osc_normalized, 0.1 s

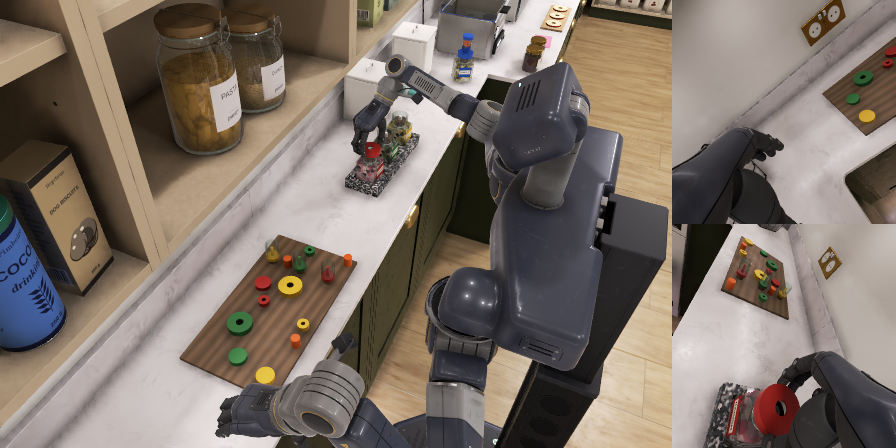R 524 -463 133, 0 0 -100, 41 91 0, 54, tips 15 12 125, 24 81 126, 6 81 125, -10 40 64, -21 39 58. L 299 457 259, 0 0 -100, -100 0 0, 96, tips 15 12 123, 21 -106 124, 4 -106 125, -13 -107 122, -28 -104 102. Base. Camera 37 760 1047, 32 -66 -68, -90 -44 0

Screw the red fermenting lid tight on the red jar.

[-0.003, -0.003, -0.002, -0.003, 0.004, -0.308, 0.19, -0.002, 0.006, 0.001, -0.002, -0.013, -0.006, 0.001, -0.014, -0.002, 0.000, 0.000, -0.013, 0.000, 0.000, 0.000, 0.000, 0.000, 0.000, 0.000, 0.000, 0.000, -1.00, 0.000, 0.000, 0.000, 0.000, 0.000, 0.000, 0.000, 0.000, 0.000, 0.000, 0.000, 0.000, 0.000, 0.000, 0.000, 0.000, 0.000, 0.000]
